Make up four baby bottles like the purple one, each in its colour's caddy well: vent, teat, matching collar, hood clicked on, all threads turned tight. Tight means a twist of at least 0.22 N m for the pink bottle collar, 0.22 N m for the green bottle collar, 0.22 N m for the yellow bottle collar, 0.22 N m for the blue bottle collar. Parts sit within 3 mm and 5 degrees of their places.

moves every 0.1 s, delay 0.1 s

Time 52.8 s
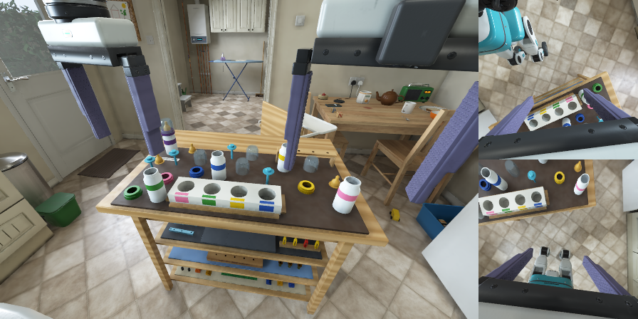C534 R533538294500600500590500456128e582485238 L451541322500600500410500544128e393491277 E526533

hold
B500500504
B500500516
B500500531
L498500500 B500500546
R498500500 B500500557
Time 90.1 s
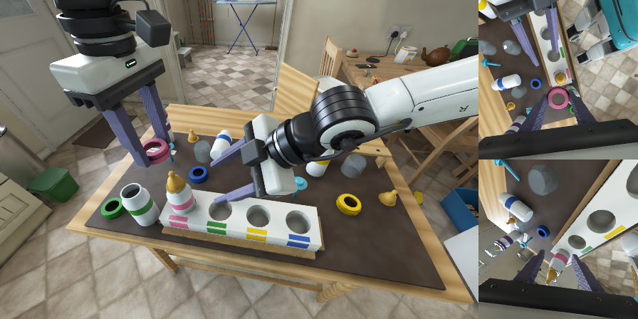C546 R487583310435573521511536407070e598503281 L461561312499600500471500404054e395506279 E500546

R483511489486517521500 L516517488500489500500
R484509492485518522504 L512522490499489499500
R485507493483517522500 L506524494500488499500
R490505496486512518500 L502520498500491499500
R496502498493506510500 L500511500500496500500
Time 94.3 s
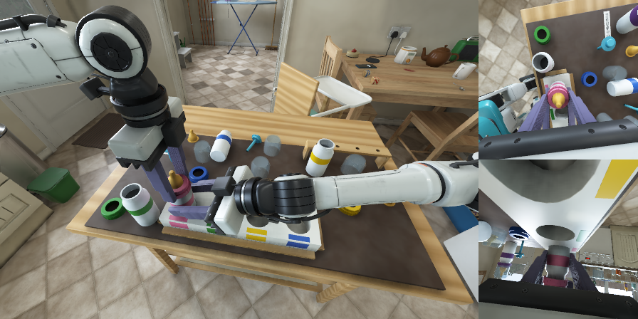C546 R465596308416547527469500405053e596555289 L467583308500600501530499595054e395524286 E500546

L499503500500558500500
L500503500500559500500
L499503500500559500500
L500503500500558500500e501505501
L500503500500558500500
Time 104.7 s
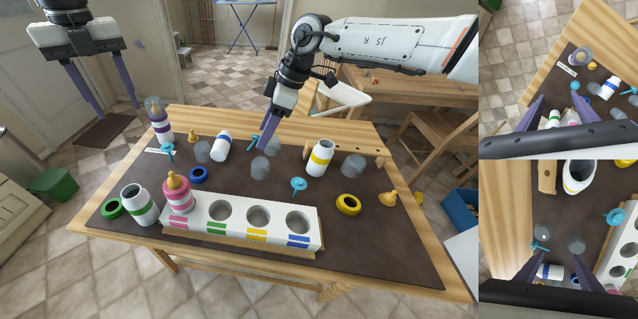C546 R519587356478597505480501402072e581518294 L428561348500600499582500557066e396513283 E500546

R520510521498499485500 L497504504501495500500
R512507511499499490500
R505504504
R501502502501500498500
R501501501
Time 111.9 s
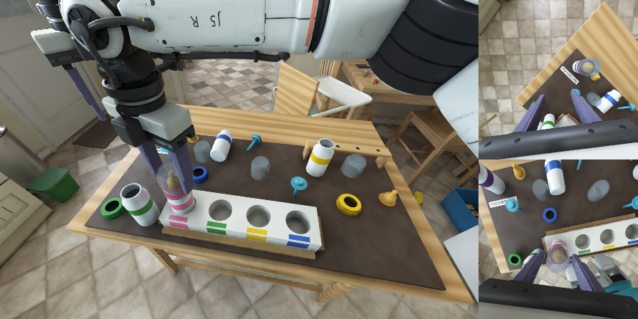C546 R467578308500600500587500450070e540508292 L426563351500600500575500567066e397514284 E500546

R500488500 L504503489500491500500
R501474500 L509507477500482500503
R504459500 L515511462500473500500e477500481
R512454501500499500497 L519514450500466500504e475499477
R531472502500498500500 L521515445499464500500e477501477
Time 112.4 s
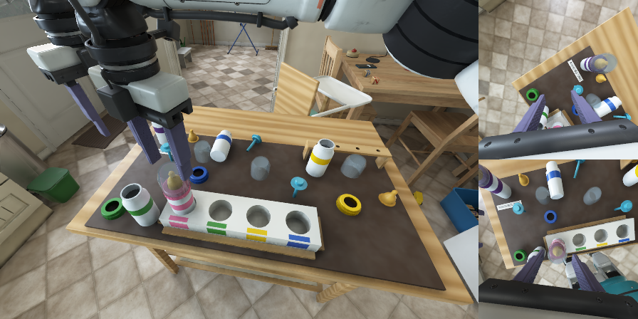C546 R468565308499600500587501450070e541504290 L431567339500600501550499587070e390514279 E500546

R549495504500498499500 L522515445499464499500e481502480
R559510505499498499500 L522514448499464499500e485501483
R559516504499498499492 L519513451498464499504e489500486
R558518503499498499500 L515511461498468499500
R559517504499498499500e555509495 L511508472499474500500
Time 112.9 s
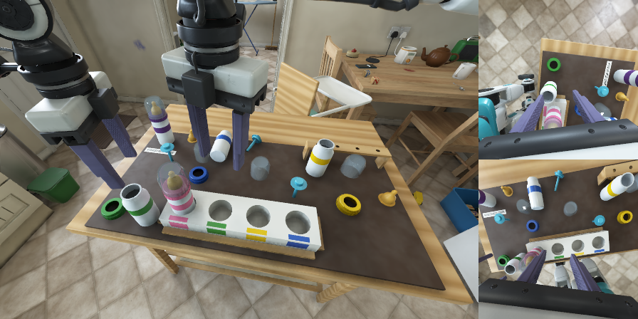C546 R495564310499600501589501454061e565501291 L441575311500600501485499599074e380515268 E500546

R559517504499498500500e554509490 L506504485499484500500
R558517504500498499495 L502502494
R558517504500498499500
R558516504499498499497 L500500500499500500503
R558516504499498499500
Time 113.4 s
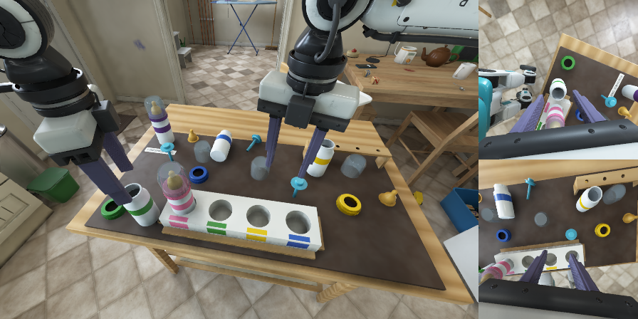C546 R527573312499600501590501457053e595507285 L443577305500600501466499594074e379514266 E500546

R558517504500498499497e542516474
R558516504500498499500e539515471
R558515504500498499497e535516470
R558516504500498499500e531518470 L500500500
R558517504500498499500e527518470
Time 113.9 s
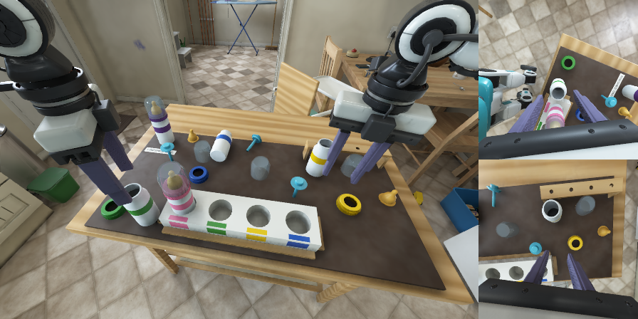C546 R562583314499600500592501461047e621519267 L443576305500600500466500594077e379514267 E500546

R558516504500498499500e523516470
R557515504500498499495
R555515504500498499500
R551514503500498499497 L500500500
R541511503500498499500
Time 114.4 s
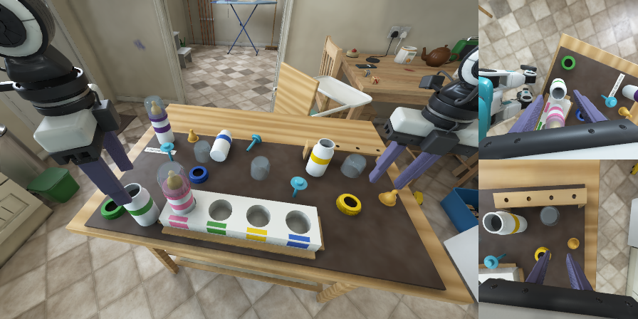C546 R590591315499600500594501465039e630526254 L443576305500600500466500594077e379514267 E500546

R529508502500498499497
R515505501
R505502501
R501500501
hold
hold
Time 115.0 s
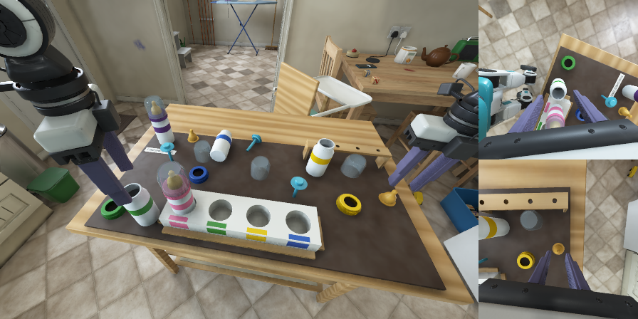C546 R600594316500600500594500467036e633529248 L444576305500600500466500594077e379514267 E500546

L500513500500499499500
L499527500
L499535499
L500536499e499510503
L500530500
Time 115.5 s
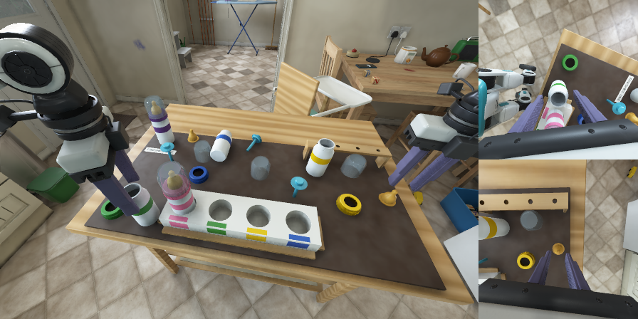C546 R600594316500600500594500467036e633529248 L443588305500600500465500594077e378518267 E500546

L500521500500500500463
L500512500
L500505500
hold
hold
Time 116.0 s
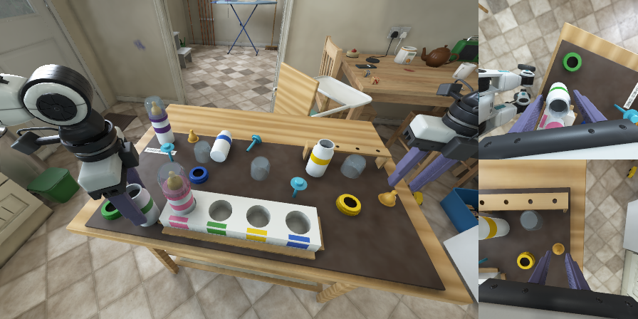C546 R600594316500600500594500467036e633529248 L443597305500600500465500594060e378522268 E500546

hold
hold
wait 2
L500488500500498500500
L500474500500496500500
L500459500500495500500
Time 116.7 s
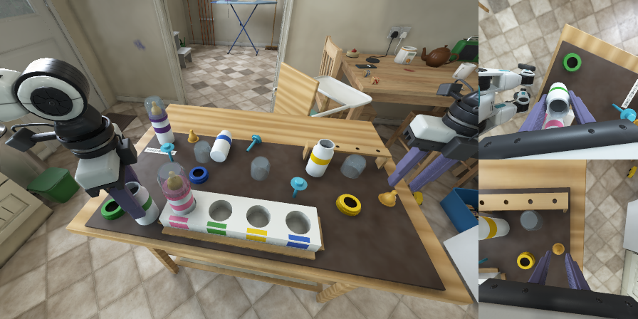C546 R600594316500600500594500467036e633529248 L443591305501600500463500593053e378520267 E500546

L500448500500494500500e504479495
L501442500500494500500e506476496
L501442500500493500500e508478498
L501443500499493500500e510477499
L505445500499494500500e513475501
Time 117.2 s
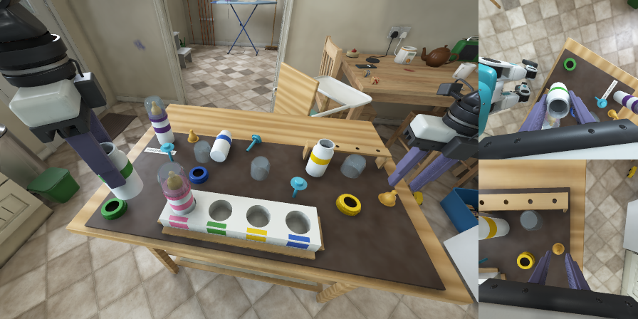C546 R600594316500600500594500467036e633529248 L443564305501600500452500588053e380511265 E500546

L519451500500494501500
L534460500500493501500
L547474500500493500500
L554487499500494500500e540477518
L557495499500494500500e543479517
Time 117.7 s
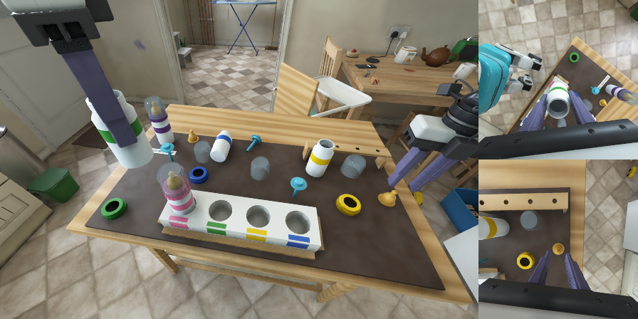C546 R600594316500600500594500467036e633529248 L460543304500600500442500581053e393497271 E500546

L557501499500493499500e543484516
L552514500501493499500e537492516
L543529500501493499500e530500516
L529544500500494499500e517508515
L516553500500494499500e506514513
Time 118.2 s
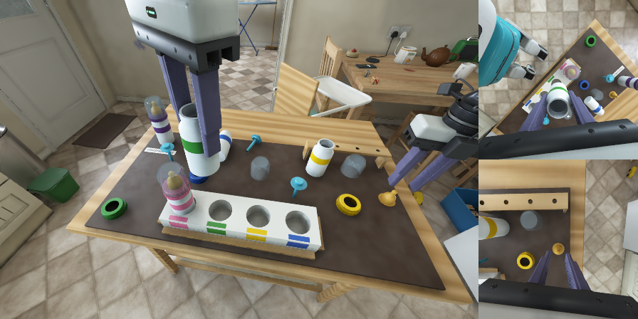C546 R600594316500600500594500467036e633529248 L487550304499600500432499573053e415490280 E500546

L506555500500493499500e500516512
L501551500500493499500e497516511
L500541500500494499500e498513508
L500529500500496499500
L499515500500498500500
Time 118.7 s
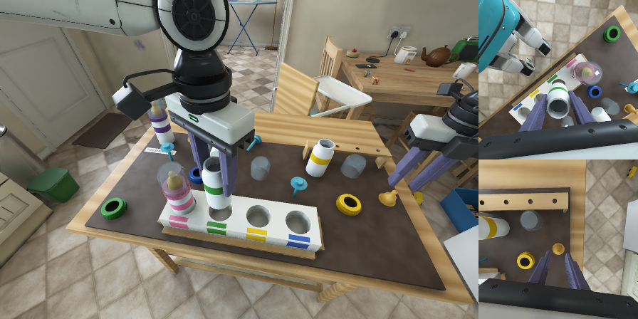C546 R600594316500600500594500467036e633529248 L490576304500600500424500565053e417497286 E500546

L499505500
L500501500
L500501500
hold
hold
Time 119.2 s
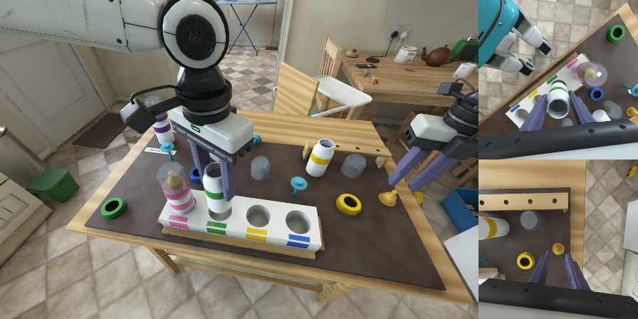C546 R600594316500600500594500467036e633529248 L489579304500600500423500564053e417499287 E500546

hold
L499513500
L499527500501499500500
L500532500
L500530500
L500523499e503507505
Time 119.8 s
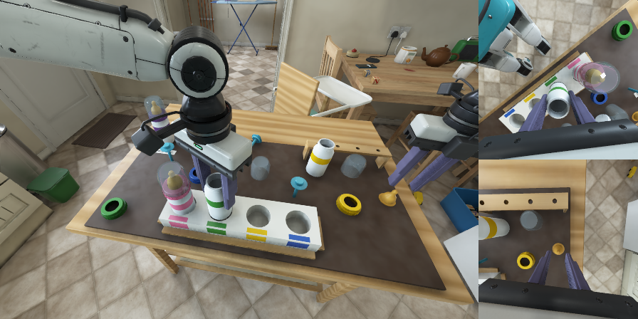C546 R600594316500600500594500467036e633529248 L489590304500600500423500563053e418504290 E500546

L500514499
L500505500
hold
hold
L500500500500500500513
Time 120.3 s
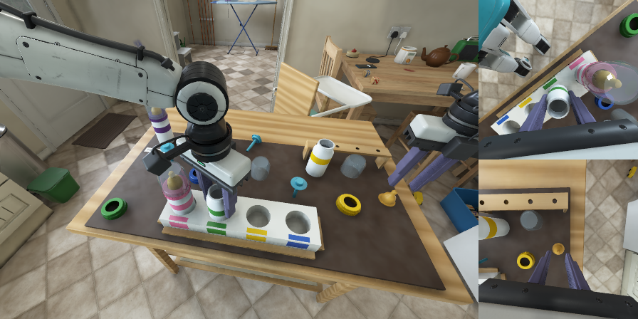C546 R600594316500600500594500467036e633529248 L489595304500600501423500563053e418505291 E500546

hold
hold
hold
hold
hold
L500494500
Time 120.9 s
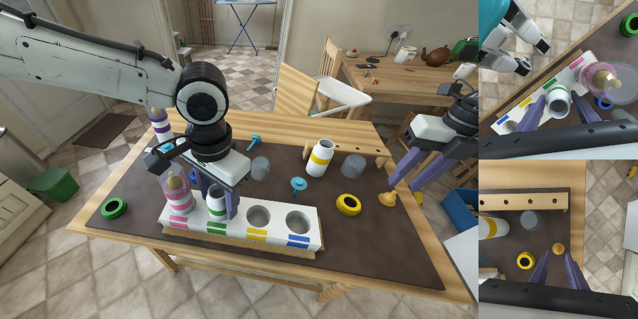C546 R600594316500600500594500467036e633529248 L489595304500600501423500563066e418505291 E500546

L500482500
L500466501500499500500
L500451500500496500500e497479487
L498443502500492500497e497475484
L495441506500489500500e497477484
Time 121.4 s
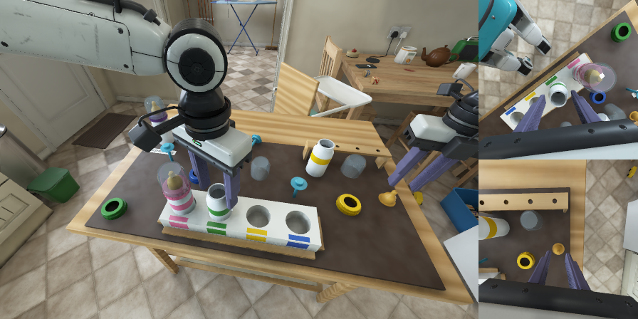C546 R600594316500600500594500467036e633529248 L489578304500600501420500560066e416496285 E500546

L486451515499488500500e494485487
L475467528499488500500
L466486537500487501496
L463505541500487501500
L463519542500488500500
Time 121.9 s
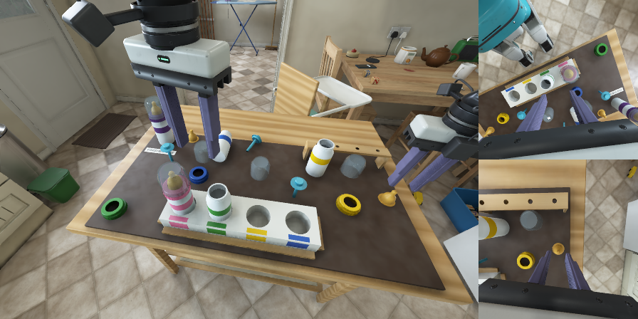C546 R600594316500600500594500467036e633529248 L479560315500600501409500542059e412494281 E500546

L463526541500488500500e488516504
L464528540501487501495e493515505
L465529540501487501500e495517507
L467530538501488501497e496518508
L469530535501488500500e498518509
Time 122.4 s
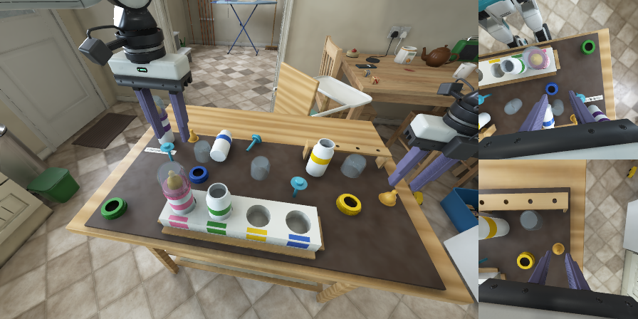C546 R600594316500600500594500467036e633529248 L460572337500600500402500520054e406503285 E500546

L474528529501488500500e500516508
L482524521501490501500
L490516512501493501495
L496507505
L499502501501499500500
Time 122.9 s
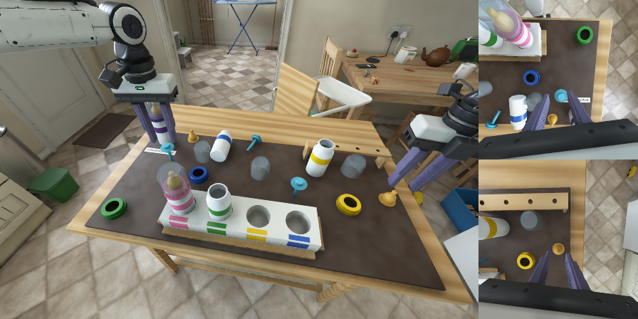C546 R600594316500600500594500467036e633529248 L448586351500600500400500500046e406511288 E500546

hold
hold
hold
L499500505
L497500509
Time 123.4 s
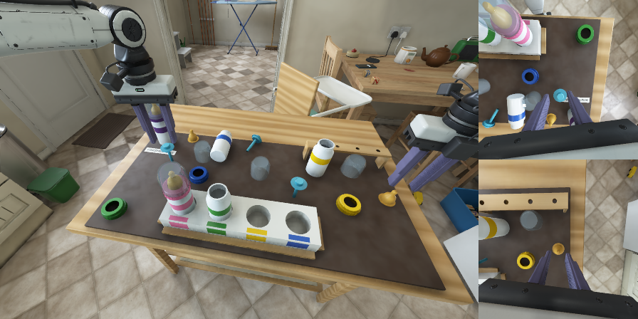C546 R600594316500600500594500467036e633529249 L447587352500600501400500499046e406511289 E500546

L497500507
L499500503
hold
hold
hold
L499509501499500500500
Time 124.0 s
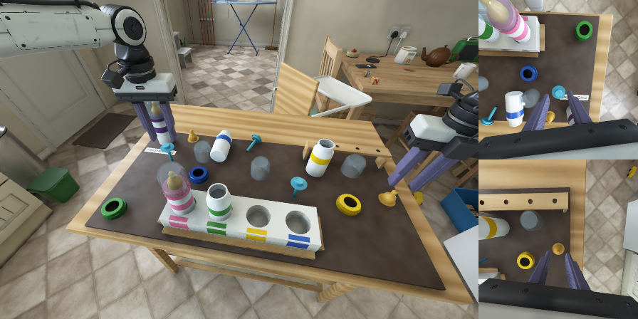C546 R600594316500600500594500467036e633529248 L446587354500600500400500499046e407512290 E500546

L499517501
L499518501
L499513500500500499463
L500508499
L500504500
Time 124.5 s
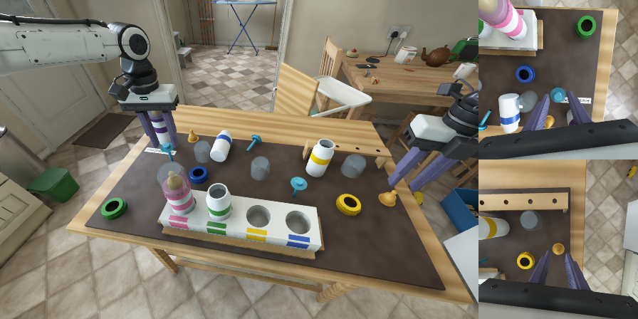C546 R600594316500600500594500467036e633529248 L446594354500600499400500499046e407516291 E500546

hold
hold
hold
hold
hold
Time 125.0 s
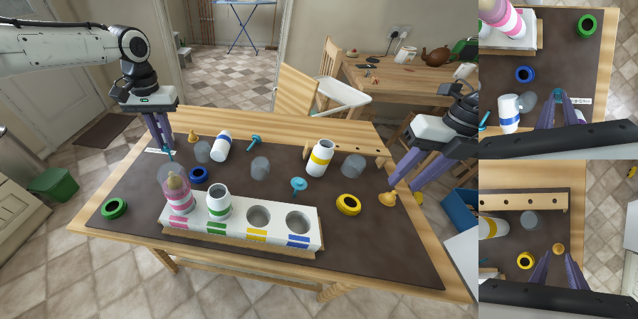C546 R600594316500600500594500467036e633529248 L446594354501600499400501499017e407516291 E500546

hold
L505490495
L511480488e500485495
L521471477e499478491
L529468467e499477490
L533468462e500477490
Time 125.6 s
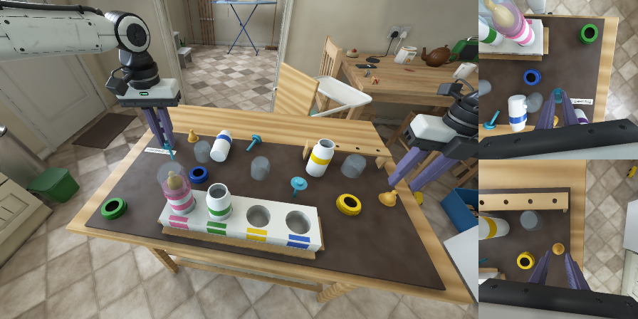C546 R600594316500600500594500467036e633529248 L451587349500600500400500499017e406510288 E500546

L535471460e504478491
L536473459e506479491
L536474459
L536474459
L536474459
